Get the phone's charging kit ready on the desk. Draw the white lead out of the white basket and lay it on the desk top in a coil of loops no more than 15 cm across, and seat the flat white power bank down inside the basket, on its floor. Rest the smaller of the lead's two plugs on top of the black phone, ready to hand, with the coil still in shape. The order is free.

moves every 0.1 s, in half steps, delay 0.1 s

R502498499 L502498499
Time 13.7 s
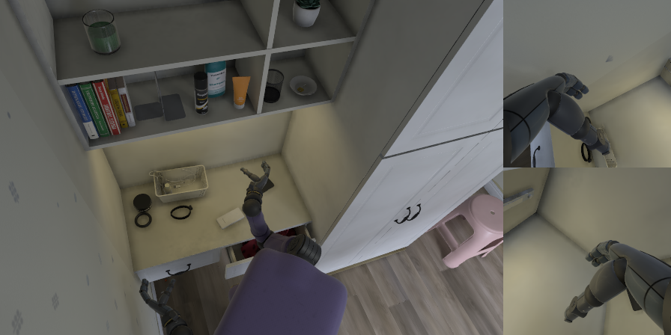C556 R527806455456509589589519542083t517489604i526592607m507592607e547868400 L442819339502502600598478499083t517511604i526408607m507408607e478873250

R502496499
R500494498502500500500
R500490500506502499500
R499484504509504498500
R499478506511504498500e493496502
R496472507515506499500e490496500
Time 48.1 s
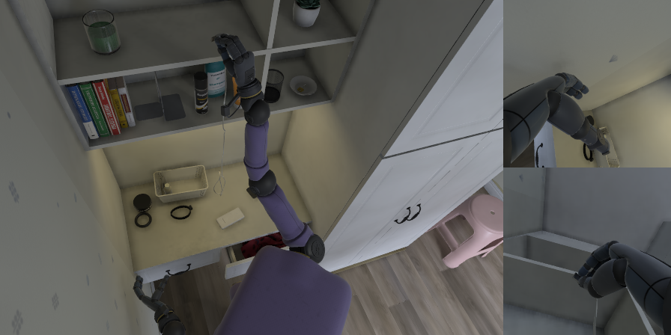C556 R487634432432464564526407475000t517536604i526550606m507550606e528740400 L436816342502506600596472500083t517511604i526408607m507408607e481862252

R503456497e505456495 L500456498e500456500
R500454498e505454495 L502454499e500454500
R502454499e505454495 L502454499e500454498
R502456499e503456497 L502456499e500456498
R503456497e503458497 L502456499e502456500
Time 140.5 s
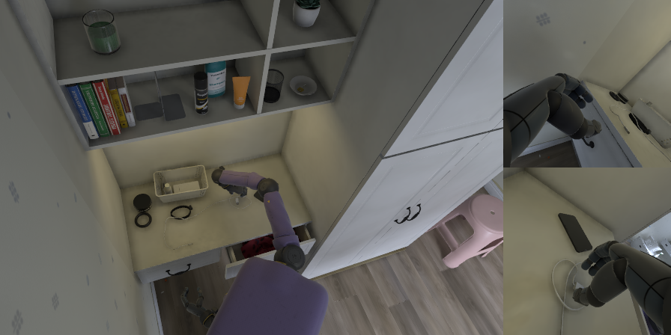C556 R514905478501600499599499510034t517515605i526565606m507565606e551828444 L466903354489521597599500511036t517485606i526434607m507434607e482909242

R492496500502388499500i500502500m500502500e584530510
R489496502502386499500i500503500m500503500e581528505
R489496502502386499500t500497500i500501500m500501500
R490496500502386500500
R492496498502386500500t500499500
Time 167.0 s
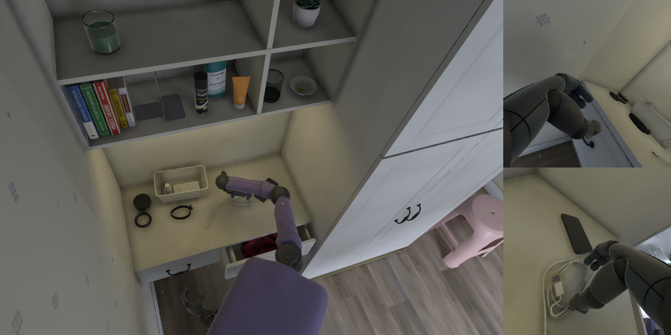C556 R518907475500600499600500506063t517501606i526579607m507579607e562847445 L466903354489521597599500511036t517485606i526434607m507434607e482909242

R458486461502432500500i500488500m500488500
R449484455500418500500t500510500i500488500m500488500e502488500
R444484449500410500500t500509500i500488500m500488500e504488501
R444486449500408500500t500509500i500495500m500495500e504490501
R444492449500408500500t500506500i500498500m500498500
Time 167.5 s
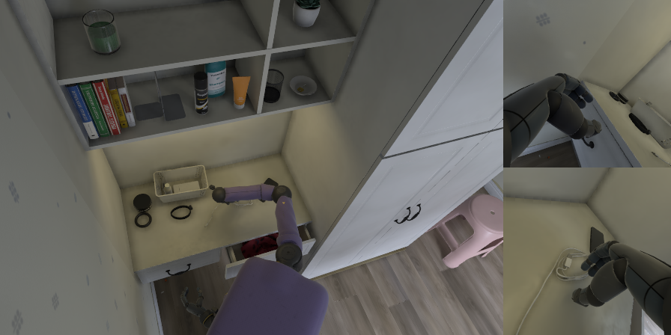C556 R506904464499600499572501569029t517516606i526561607m507561607e563844445 L466903354489520597599500511036t517485606i526434607m507434607e482909242

R444494449500408500500t500505499i500494499m500496499
R444500449500408500500t500503500i500497500m500497500
R444502449498410500500t500506498i500495498m500497499
R444504449498410500500t501514497i500491497m500496499
R444508449500408500500t500501500i500501500m500501500e504496501
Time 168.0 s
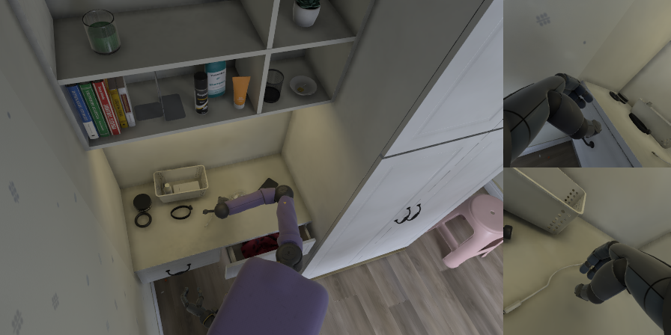C556 R491904451501600497496503600017t517523605i526556606m507556606e565844445 L466903354489521597599500511036t517485606i526434607m507434607e482909242

R444512451500408500500e502498500
R446512452500412498500e496498501
R456512460500426498500
R468508470500446500500
R483502484500472500500
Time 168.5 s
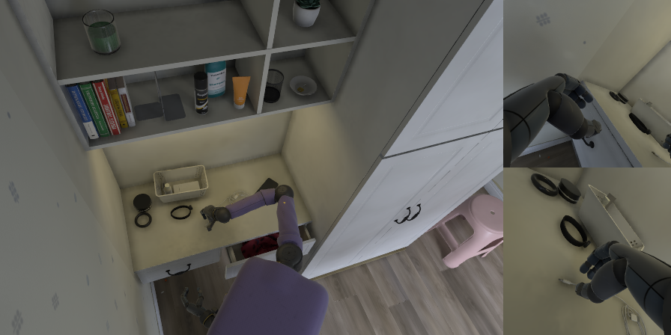C556 R477908439503600498428504569018t517524605i526558606m507558606e565844445 L466903354489521597599500511036t517485606i526434607m507434607e482909242

hold
hold
hold
R507512498498492501500
R511528498498486500500
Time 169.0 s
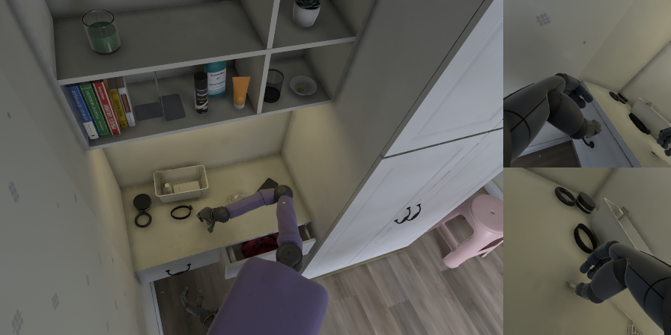C556 R476909438503600497421504562019t517523605i526558606m507558606e565844445 L466903354489521597599500511036t517485606i526434607m507434607e482909242

R511532498500488500500
R505526497500494500500
R502516499
R500510498
hold
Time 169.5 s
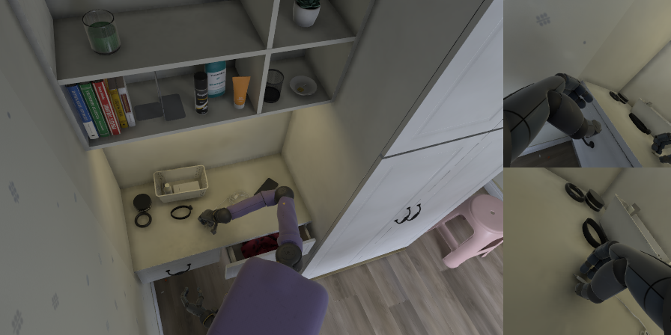C556 R478916438503600497418504557019t517523605i526558606m507558606e566846445 L466903354489521597599500511036t517485606i526434607m507434607e482909242

hold
hold
R500498498
R500502498
R503506497
R503508497
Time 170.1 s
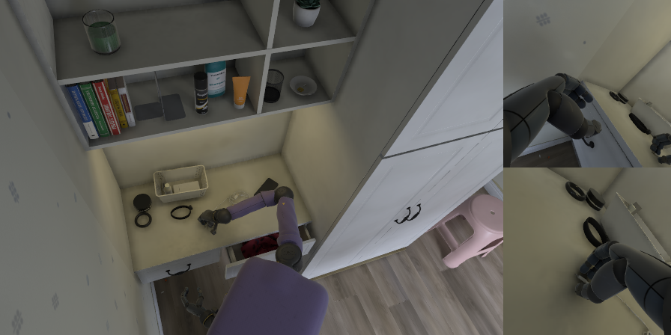C556 R477917438503600497418504557018t517523605i526558606m507558606e565847445 L466903354489521597599500511036t517485606i526434607m507434607e482909242

R503508497
R503510497
hold
Rt500499500i500501501m500501501
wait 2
Rt500504500i500497501m500497501
hold
Rt500505500i500496500m500496500
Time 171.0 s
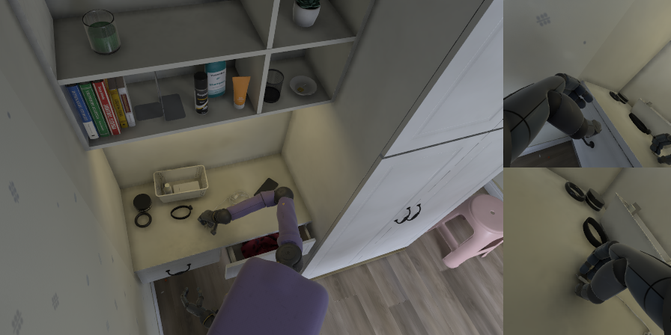C556 R477917438502600498418503557016t517524605i526556606m507556606e565847445 L466903354489521597599500511036t517485606i526434607m507434607e482909242

Rt500504500i500495500m500495500
Rt500504500i500495500m500495500
Rt500504500i500496500m500496500
Rt500504500i500496500m500496500
Rt500505500i500496500m500496500
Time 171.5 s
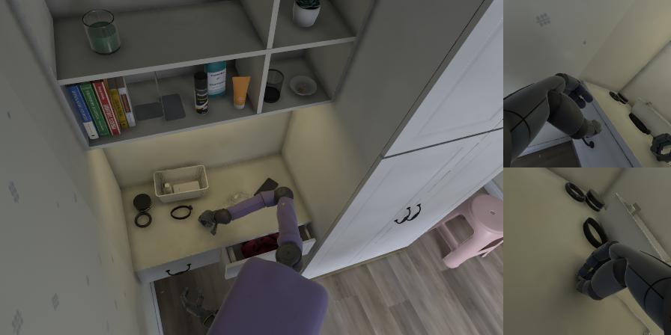C556 R477917438502600498418503557006t517529606i526550606m507550606e565847445 L466903353489520597599500511036t517485606i526434607m507434607e482909242

Rt501500500i500495500m500500501
Rt501506498i500497498m500498499
Rt502517494i500490495m500494497
Rt503526489i500484492m500491496
Rt503527488i500483491m500491496
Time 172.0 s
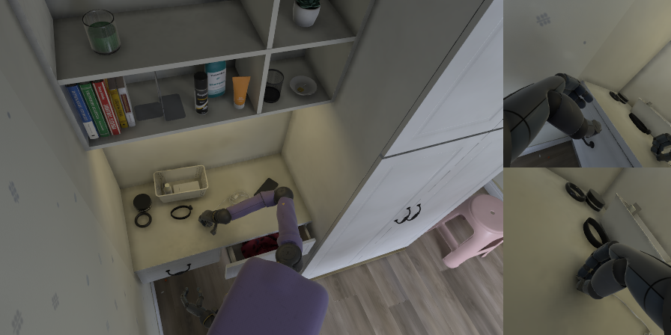C556 R477917438503600497418504557002t517530605i526548606m507548606e565847445 L466903353489521597599500511036t517485606i526434607m507434607e482909242

hold
hold
hold
hold
hold
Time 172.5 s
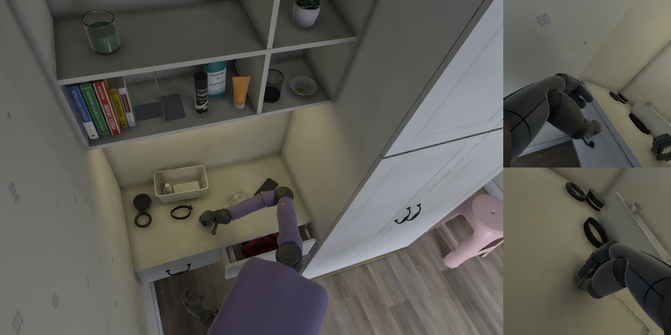C556 R477917438503600497418504557000t517532605i526547606m507547606e565847445 L466903353489521597599500511036t517485606i526434607m507434607e482909242

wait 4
R504506499
R504504499
R504498499
R504490499
R502478499
R501470496t502519493i500488494m500494497
R501472496t502518493
R500480498
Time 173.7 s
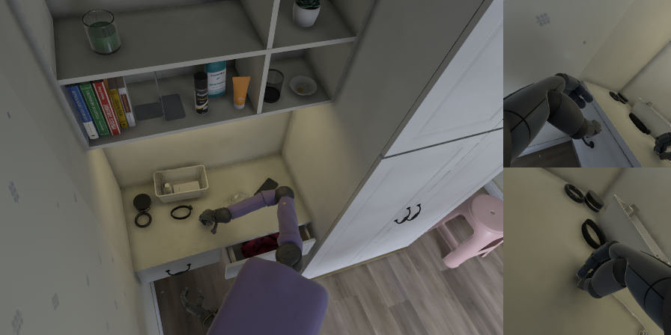C556 R478913438503600497418504557000t517532605i526548606m507548606e566845445 L466903354489521597599500511036t517485606i526434607m507434607e482909242

hold
R502494499
hold
hold
R515498496500486500500
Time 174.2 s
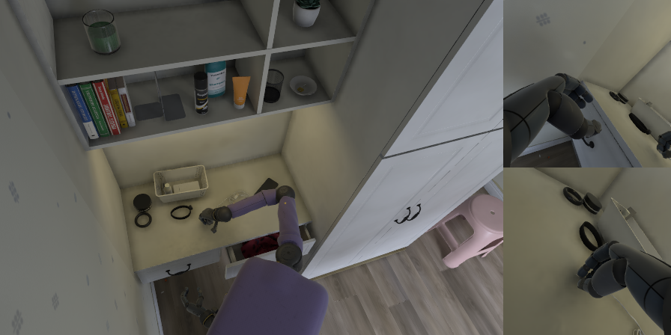C556 R478911438503600497418504557000t517532605i526548606m507548606e567845445 L466903354489521597599500511036t517485606i526434607m507434607e482909242

R533498492500468500500
R554496490502450500500
R566496491502438499500
R565496495500438498500
R556496497500446500500t502520492m500493497
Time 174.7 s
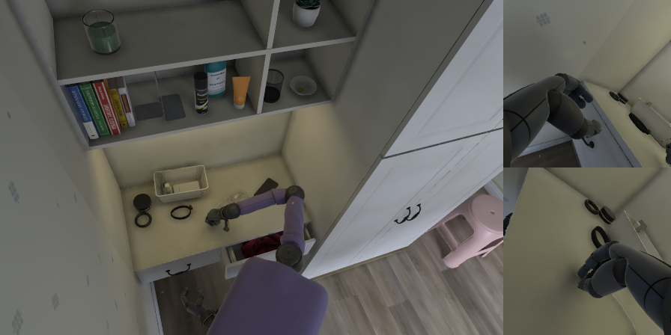C556 R490911437505600499402505521000t517532605i526548606m507548606e583841443 L466903354489521597599500511036t517485606i526434607m507434607e482909242

R551496502500450500500t502518493
R548498506502450499500
R548498508502452499500
R548498508500452498500
R551498512500448500500
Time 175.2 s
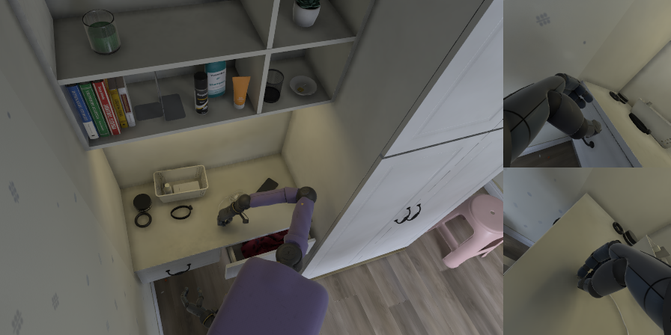C556 R503911439505600501403505476000t517532605i526548606m507548606e592839441 L466903354489521597599500511036t517485606i526434607m507434607e482909242

R552498515502444500500
R557498520502442500500
R562496525500438498500
R565496530500434498500
R564494534500436500500t502519492i500487493
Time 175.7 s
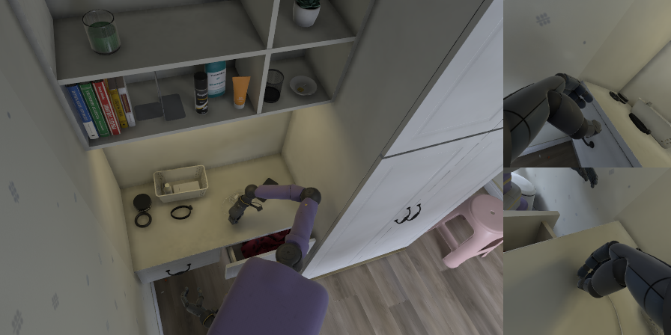C556 R518911445504600503428504430000t517532605i526548606m507548606e594838440 L466903354489521597599500511036t517485606i526434607m507434607e482909242

R561494538502440500500t503522490i500485492m500492496
R560492541502442499500t503524489i500484491m500491496
R557492547500446498500t503525488i500483490
R551492552500450498500t503523490i500485492
R548492555502452499500t503525488i500483490
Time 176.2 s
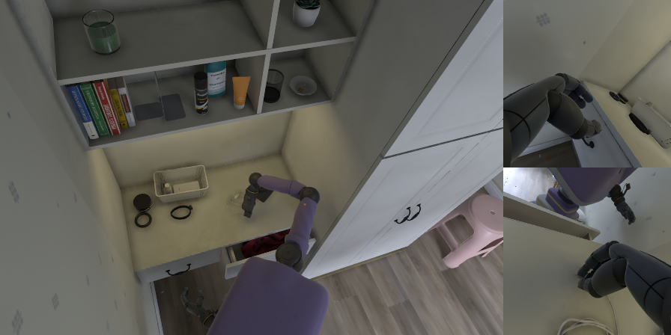C556 R533910457501600503474503404000t517533605i526548606m507548606e591839441 L466903354489521597599500511036t517485606i526434607m507434607e482909242

R544494556502454499500e468502513
R537496560502458500500m500490495
R529496565502460500500
R526502562500462498500
R517504558500466498500
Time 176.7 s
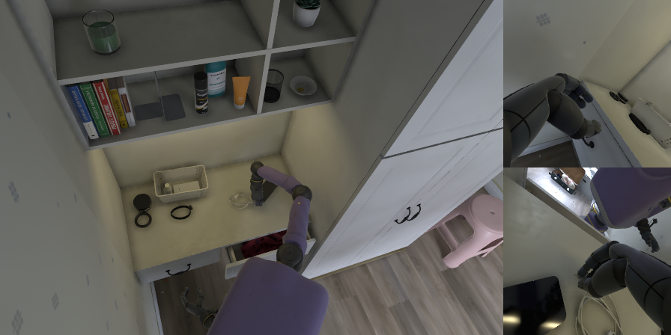C556 R543909474499600504513504401000t517533605i526548607m507548607e580840444 L466903354489521597599500511036t517485606i526434607m507434607e482909242

R511502548502470499500
R510500535502478499500
R507500522502486500500t503523490i500484492m500491496
R504498509t502517493i500488494m500493497
hold
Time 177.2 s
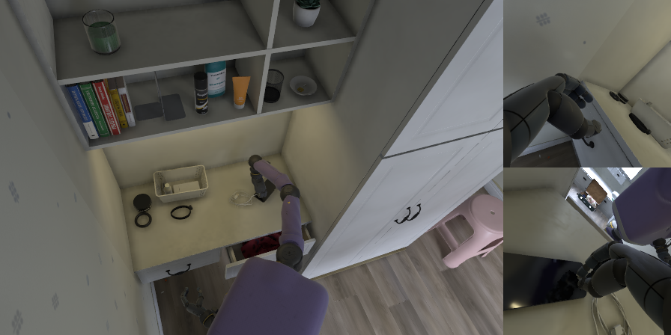C556 R545911484498600504533504406000t517533605i526548607m507548607e571843445 L466903354489521597599500511036t517485606i526434607m507434607e482909242

Rt502518493
hold
R502498499
R504502501
R505504503
R505506503
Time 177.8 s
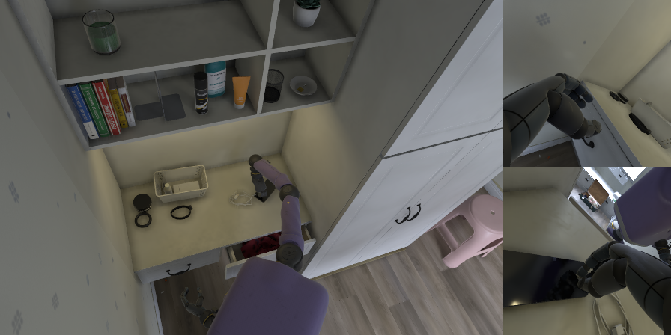C556 R546911485498600504533504406000t517533605i526548607m507548607e570843445 L466903354489521597599500511036t517485606i526434607m507434607e482909242

R506506501
R504506499
R502506499
R502508499
R500508498
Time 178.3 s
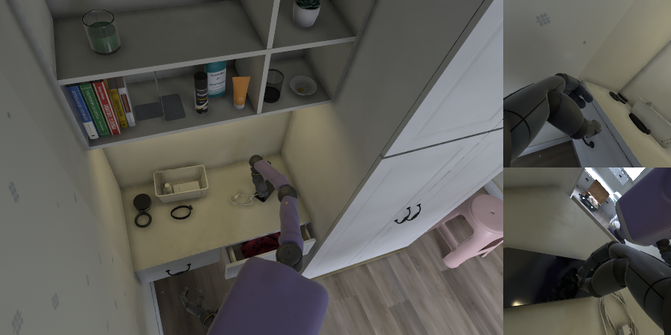C556 R547914486498600504533504406000t517533605i526548607m507548607e569845445 L466903354489521597599500511036t517485606i526434607m507434607e482909242

R501496496t502520492i500486493m500492497
R500496498t503522490i500485492m500491496
hold
hold
hold
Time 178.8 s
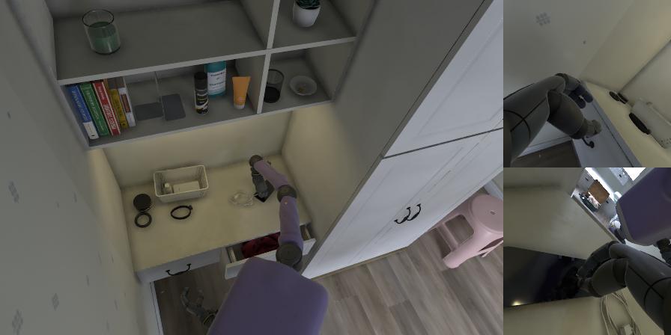C556 R547914486498600504533504406000t517533605i526548607m507548607e569845445 L466903354489521597599500511036t517485606i526434607m507434607e482909242

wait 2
Rt502517493i500488494m500494497
R501496496t501504498i500499498m500502499
Rt500491500i500509499m500510500
Rt500488501i500511500m500510500
Rt500487501i500510500m500510500
Rt500493500m500505500
Rm500502500
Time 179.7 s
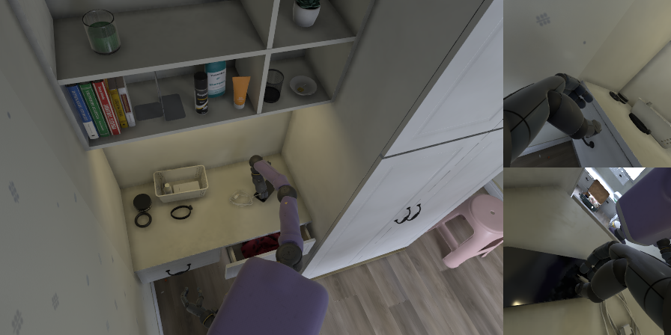C556 R547914486498600504533504406023t517521606i526560606m507560606e569845445 L466903354489521597599500511036t517485606i526434607m507434607e482909242

hold
Rm500499500
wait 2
R500490498t500491500i500510500m500508500
R501480496t500490500i500514499m500510500
R501466496i500510500
R499452496i500504500
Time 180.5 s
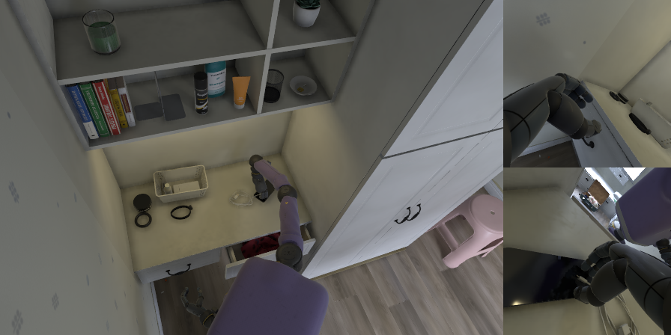C556 R547912486498600504533504406040t517513605i526569606m507569606e571843445 L466903354489521597599500511036t517485606i526434607m507434607e482909242

R491438494
R480430489i500499500
R453432482498504500500
R430440477496508499500
R414446473496510499500
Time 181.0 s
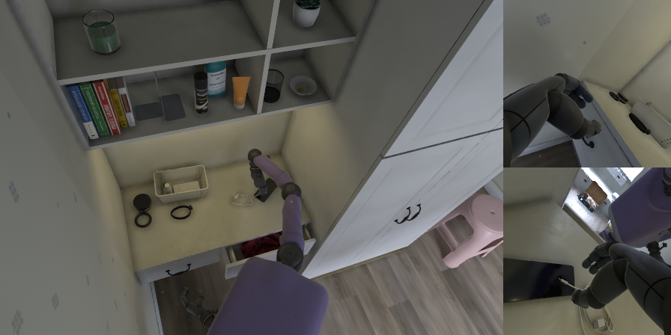C556 R540896484499600504531504405044t517511605i526570606m507570606e570838445 L466903354489521597599500511036t517485606i526434607m507434607e482909242

R413448470496510499500e442482502
R413450470496510499500e434476500
R416450473496508499500e429472495
R433462478498506500500e442478494
R457472483500506500500e462484495
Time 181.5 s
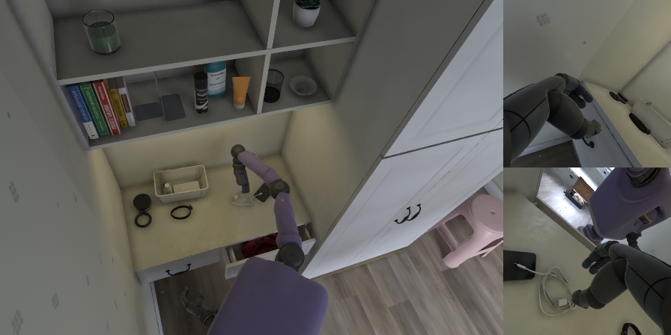C556 R516884477500600500524500403044t517511605i526570606m507570606e555833445 L466903354489521597599500511036t517485606i526434607m507434607e482909242

R482486491
R495494495
hold
hold
hold
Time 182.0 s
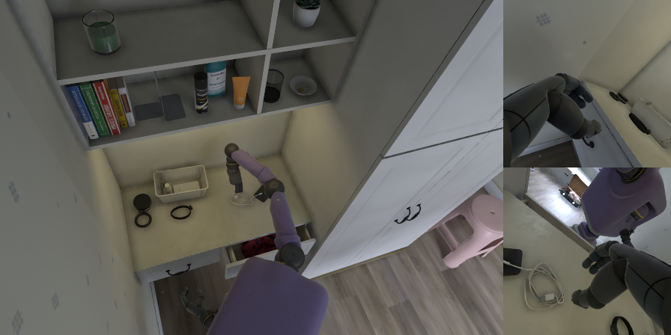C556 R512882476500600500521500402044t517511605i526570606m507570606e553832445 L466903354489521597599500511036t517485606i526434607m507434607e482909242

hold
hold
hold
hold
hold
